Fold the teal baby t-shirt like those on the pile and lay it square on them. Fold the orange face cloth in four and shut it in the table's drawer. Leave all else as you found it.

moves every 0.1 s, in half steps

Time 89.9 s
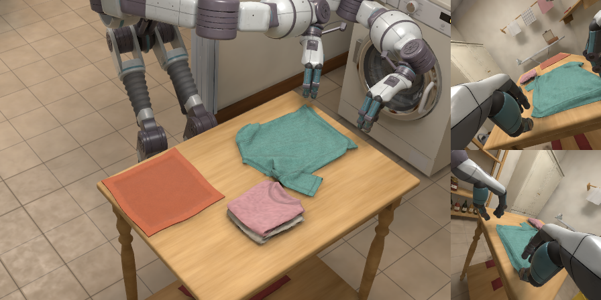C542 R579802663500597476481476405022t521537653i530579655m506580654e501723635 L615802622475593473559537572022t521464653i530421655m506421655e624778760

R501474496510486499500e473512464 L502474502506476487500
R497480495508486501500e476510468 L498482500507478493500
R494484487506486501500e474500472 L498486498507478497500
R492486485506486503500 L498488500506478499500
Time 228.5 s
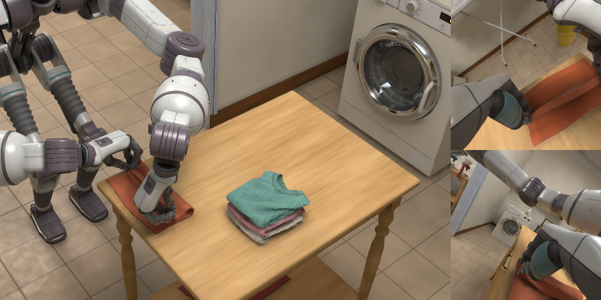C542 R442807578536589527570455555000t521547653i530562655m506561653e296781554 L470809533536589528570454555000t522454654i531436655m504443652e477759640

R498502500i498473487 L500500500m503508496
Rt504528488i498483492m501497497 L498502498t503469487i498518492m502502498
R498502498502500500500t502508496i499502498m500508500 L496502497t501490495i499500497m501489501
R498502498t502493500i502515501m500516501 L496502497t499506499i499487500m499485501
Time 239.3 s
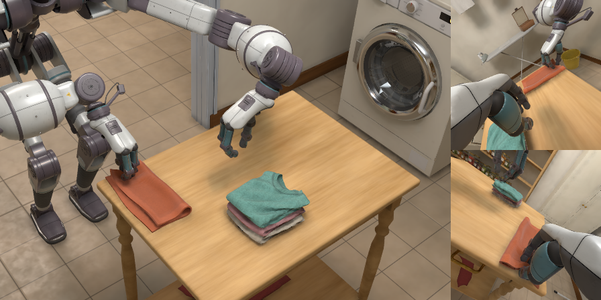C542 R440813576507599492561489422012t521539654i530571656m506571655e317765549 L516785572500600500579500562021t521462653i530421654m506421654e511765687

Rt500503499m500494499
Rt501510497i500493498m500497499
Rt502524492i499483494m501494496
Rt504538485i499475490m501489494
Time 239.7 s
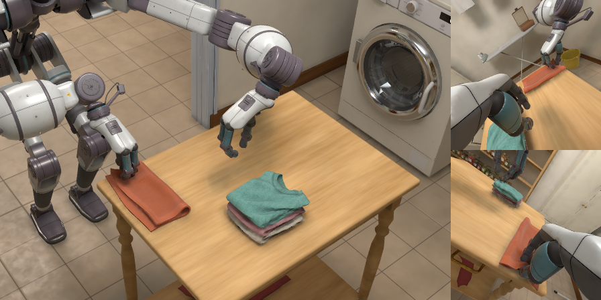C542 R440813576507599492561489422005t521543653i530569655m506568654e317765549 L516785572500600500579500562021t521462653i530421654m506421654e511765687

Rt505539483i499475489m501489494
R498506500t504535484
hold
Rt505535484i500476489m500491496
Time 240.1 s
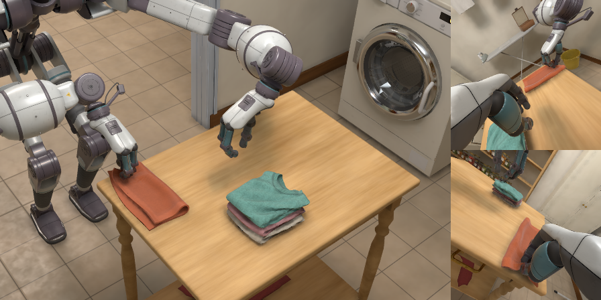C542 R440814576507599492561490422000t521548652i527567654m506564652e317765549 L516785572500600500579500562021t521462653i530421654m506421654e511765687

R500508498
Rm501491496
Rt504536483
Ri497476489m501492496
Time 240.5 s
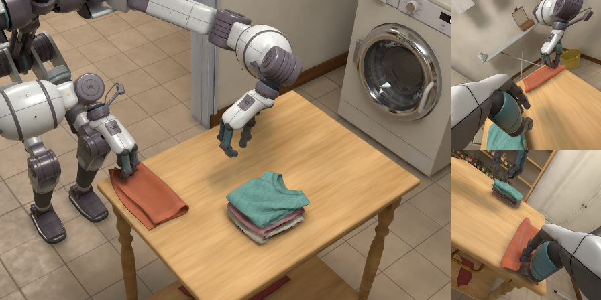C542 R440814576507599492561490422000t523548653i532567654m506563652e316765549 L515785572500600500579500562021t521462653i530421654m506421654e511765687

hold
hold
R500506500i498475488
hold
hold
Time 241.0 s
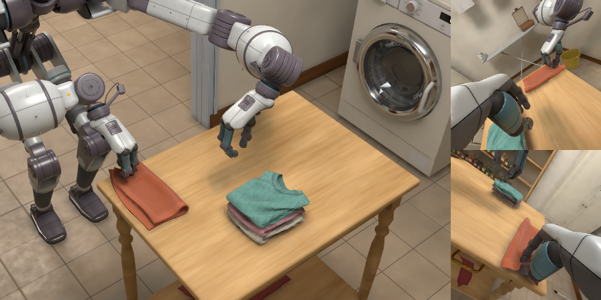C542 R440813576507599492561490422000t522548653i531567654m505562652e317765549 L516785572500600500579500562021t521462653i530421654m506421654e511765687

R500500500
R500496498502500502500
R501490496
R503480496504500503500
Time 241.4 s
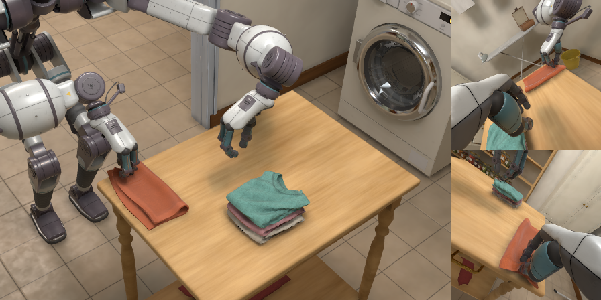C542 R440812576506600493562491422000t522548653i531567654m505562652e317764549 L516785572500600500579500562021t521462653i530421654m506421654e511765687

R505472493504500503500
R507468491505500505500 L500500500
R508468489507500507500
R508470487509500507500e510474497
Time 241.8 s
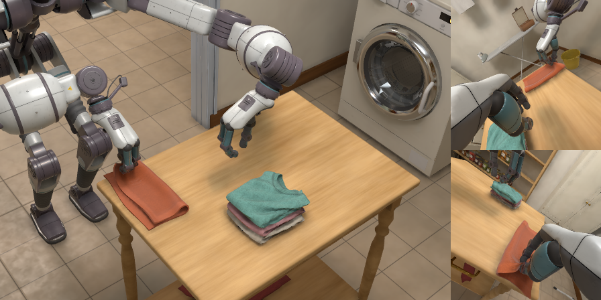C542 R441805574502600498562497421000t522548653i531567654m505562652e318761548 L516785572500600500579500562021t521462653i530421654m506421654e511765687

R511474481511500510500
R513474480513500510500
R518476476513500510500
R520478475513500510500
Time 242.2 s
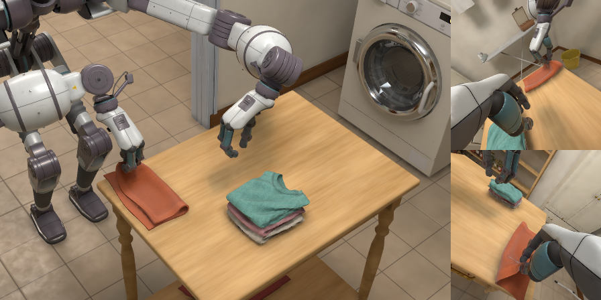C542 R444800570495600507562508422000t522547653i531566654m505562652e321757548 L516785572500600500579500562021t521462653i530421654m506421654e511765687

R518484476511500510500
R515486478509502507500
R512490484507502505500
R508494489505500505500
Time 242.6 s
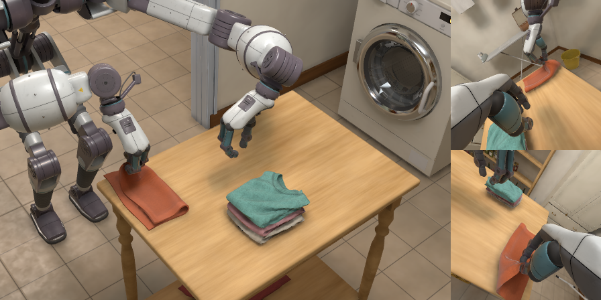C542 R447797566490599513561517422000t522547653i531566654m505562652e326755548 L516785572500600500579500562021t521462653i530421654m506421654e511765687

R503498492
hold
R500500500
hold
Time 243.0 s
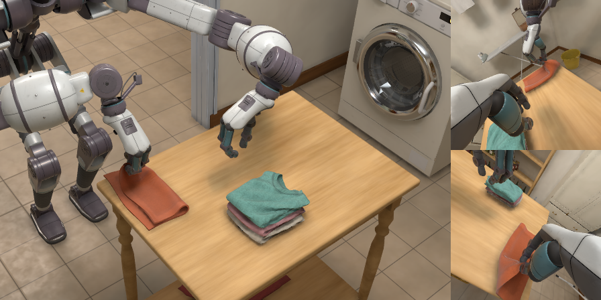C542 R447797566489598514561518422000t522547653i531566654m505562652e326755548 L516785572500600500579500562021t521462653i530421654m506421654e511765687

hold
R497502504498500498500
R495504507496500497500
R490508513495500495500e490498501
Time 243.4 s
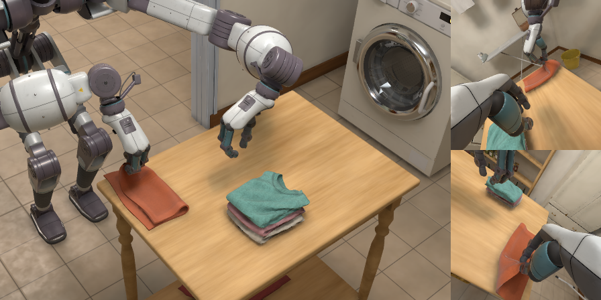C542 R446798567490599512561515422000t522547653i531566654m505562652e326755548 L516785572500600500579500562021t521462653i530421654m506421654e511765687

R487510518493500493500
R484512524489500490500
R484516526487500490500
R484520524487500490500
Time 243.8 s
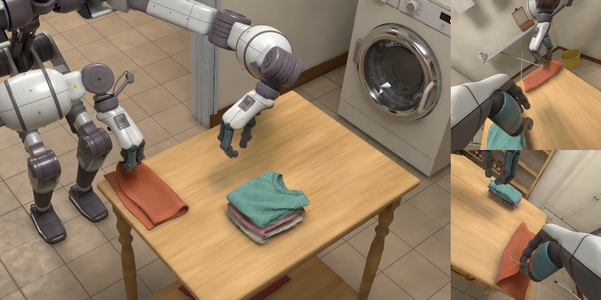C542 R444801571497600504561505421000t522547653i531567654m505562652e322756548 L516785572500600500579500562021t521462653i530421654m506421654e511765687

R485522522489500490500
R487522518489500492500
R490522517491500493500
R492524515493498495500m502492496e492510501
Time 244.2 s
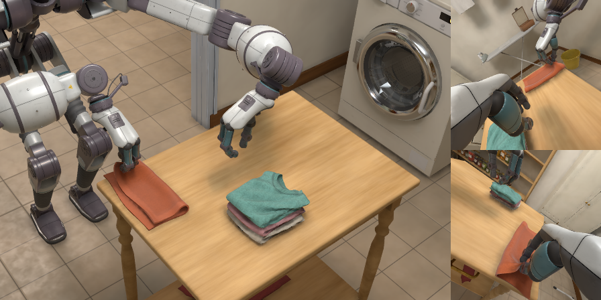C542 R441805575503600496561495421000t522548653i531567654m505562652e319760548 L516785572500600500579500562021t521462653i530421654m506421654e511765687

R492528513e494510501
R493526509498500500500e498514502
R495522507m500491496e494512499
R495518505e494508499
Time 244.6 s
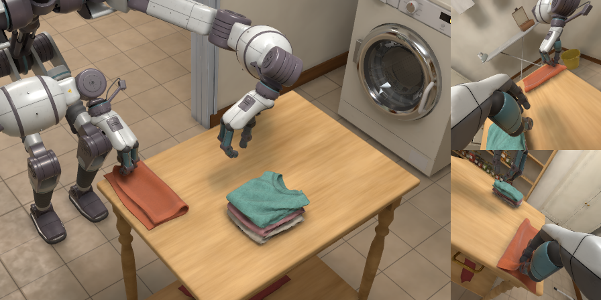C542 R440811577504600495562494422000t522548653i531567654m506563652e318763548 L516785572500600500579500562021t521462653i530421654m506421654e511765687

R497512504
R500506502500500498500
hold
hold
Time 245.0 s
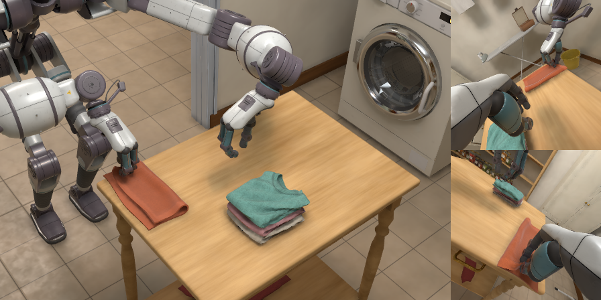C542 R440812577505600495562493421000t522548653i531567654m506562652e317764548 L516785572500600500579500562021t521462653i530421654m506421654e511765687

hold
R500500500500500502500t503532486i498479491m501495497
R500500500502500502500t501512494i499495496m500507500
R500498500502500502500t499489500i499515500m500516501
R500498498502500502500t499480501i499520500m500523502
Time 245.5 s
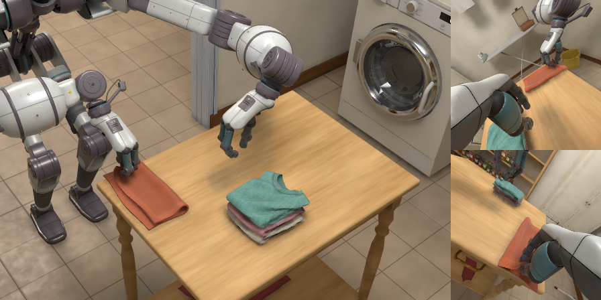C542 R440811577503600496562495421007t522545652i530573654m506573653e318763548 L516785572500600500579500562021t521462653i530421654m506421654e511765687

R500498498502500502500t500476502i499522501m500522502
R500500500504500503500t500486501i499512500m500513501
R500498500t500496500i500504500m500504500
R500498500502500502500i500499500
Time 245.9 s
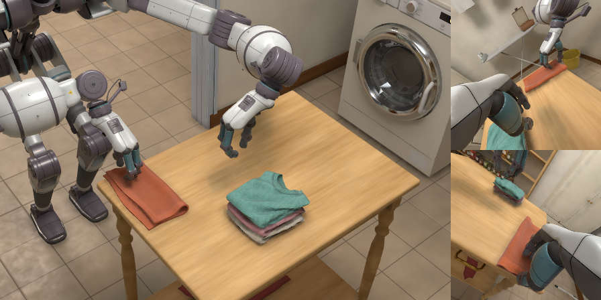C542 R440811577502600498562497421042t522527653i530589654m506589654e318763548 L516785572500600500579500562021t521462653i530421654m506421654e511765687

R500498498502500502500m500499500
R500500498502500502500
R500500498502500502500
R500498500502500502500
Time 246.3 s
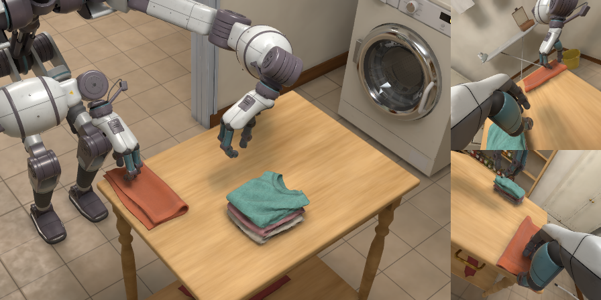C542 R440811577500600499562499421041t522527653i530588654m506588654e318763548 L516785572500600500579500562021t521462653i530421654m506421654e511765687

hold
hold
hold
R507500493511500508500
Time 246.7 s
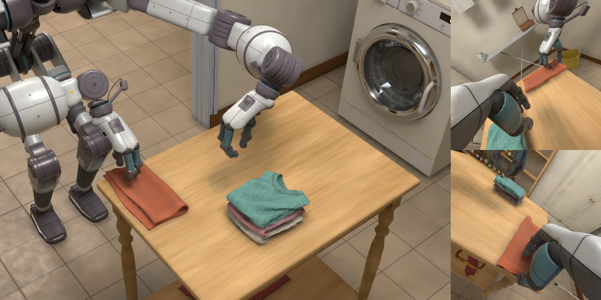C542 R440811577499600500562500421041t522527653i530588654m506588654e319762548 L516785572500600500579500562021t521462653i530421654m506421654e511765687

R514500488520502515500
R518498486524502518500e528488500
R516498488522500517500e526488500
R509496491515500510500e516494500
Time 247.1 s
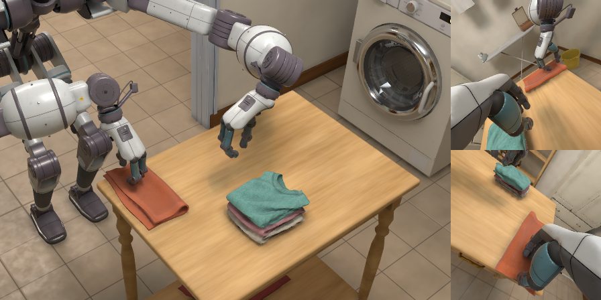C542 R443810575487598516560521423041t522527653i530588654m506588654e324760548 L516785572500600500579500562021t521462653i530421654m506421654e511764687

Re502496498
hold
hold
hold
R500502500
